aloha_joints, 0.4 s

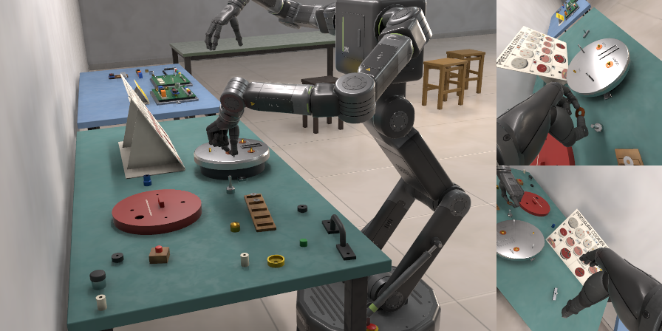R joints 73 83 -47 119 91 -78 16, 394 -346 358, 0 0 -100, 94 34 0, 96, tips 15 -12 123, 21 106 124, 4 106 125, -13 107 122, -28 104 102. L joints 61 36 -65 78 92 -65 -47, 517 127 110, 0 0 -100, -20 98 0, 8, tips 18 -30 107, 18 -62 108, 7 -44 65, -10 -42 58, -22 -41 52. Torso joints 351. Base. Camera 840 1575 609, -24 -91 -34, -96 27 -5
[1.070, 0.625, -1.133, 1.370, 1.602, -1.132, -0.820, 0.08, 0.018, -0.030, 0.107, 0.018, -0.062, 0.108, 0.007, -0.044, 0.065, -0.010, -0.042, 0.058, -0.022, -0.041, 0.052, 1.280, 1.447, -0.820, 2.072, 1.581, -1.363, 0.282, 1.00, 0.015, -0.012, 0.123, 0.021, 0.106, 0.124, 0.004, 0.106, 0.125, -0.013, 0.107, 0.122, -0.028, 0.104, 0.102, 0.351, 0.000, 0.000, 0.000]

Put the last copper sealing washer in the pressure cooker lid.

[1.151, 0.388, -1.209, 1.257, 1.519, -1.087, -0.671, 0.00, 0.017, -0.032, 0.105, 0.019, -0.058, 0.107, 0.007, -0.044, 0.065, -0.011, -0.042, 0.058, -0.021, -0.041, 0.052, 1.281, 1.447, -0.820, 2.071, 1.582, -1.363, 0.282, 1.00, 0.015, -0.012, 0.123, 0.021, 0.106, 0.124, 0.004, 0.106, 0.125, -0.013, 0.107, 0.122, -0.028, 0.104, 0.102, 0.350, 0.000, 0.000, 0.000]
